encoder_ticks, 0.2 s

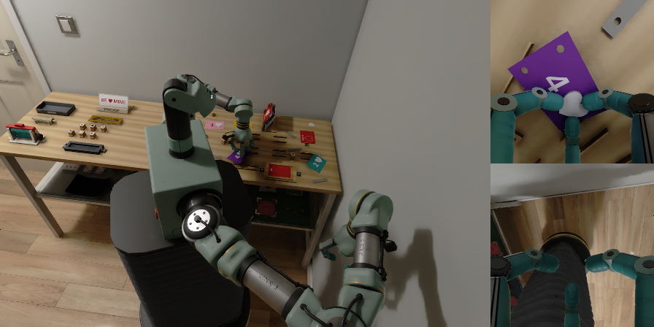R joints 111 66 -94 119 -117 122 -17, 394 -332 231, 0 0 -100, -87 -49 -1, 36, tips 0 -26 133, 23 13 133, -23 13 133. L joints 45 80 -59 124 -128 96 146, 331 386 25, -4 -9 -99, -69 73 -4, 24, tips 0 21 133, 17 -10 133, -17 -10 133. Torso joints 335. Base. Camera -25 -633 990, 25 68 -69, 95 -30 5
3309,2800,975,3407,713,3431,1857,36,0,-26,133,23,13,133,-23,13,133,2556,2956,1373,3453,595,3140,3708,24,0,21,133,17,-10,133,-17,-10,133,335,0,0,2048

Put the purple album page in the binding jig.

3309,2800,975,3407,713,3431,1857,37,0,-26,133,23,13,133,-23,13,133,2587,2965,1389,3467,609,3187,3691,9,0,9,125,1,-1,121,-2,-1,121,335,0,0,2048
